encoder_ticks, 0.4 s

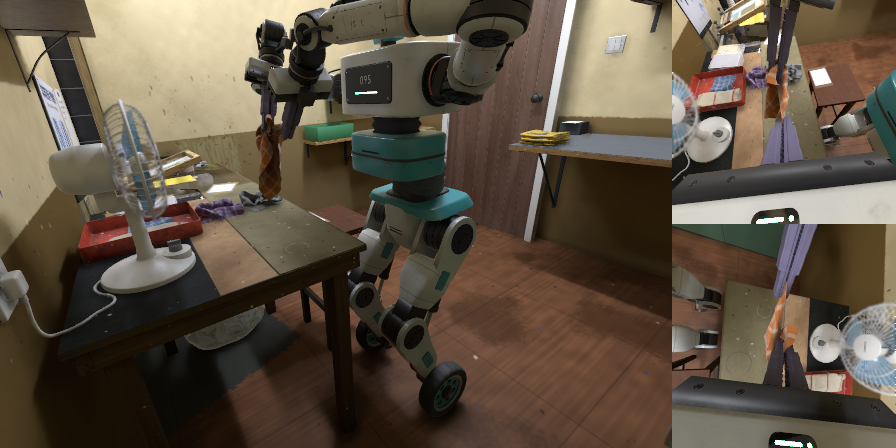R joints 100 51 -68 127 99 -88 -10, 395 -117 1061, 31 31 -90, 95 -7 30, 5. L joints 111 45 -96 117 123 -51 -23, 385 -9 1051, 1 -68 -73, -100 -1 0, 2. Torso joints 322. Base. Camera 707 748 1134, -47 -80 -38, -85 53 -6
3184,2631,1270,3498,3170,1050,1938,5,3312,2557,955,3378,3443,1471,1784,2,322,0,0,2048

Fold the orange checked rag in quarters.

3185,2631,1271,3498,3171,1049,1939,4,3363,2521,962,3334,3472,1386,1802,3,322,0,0,2048
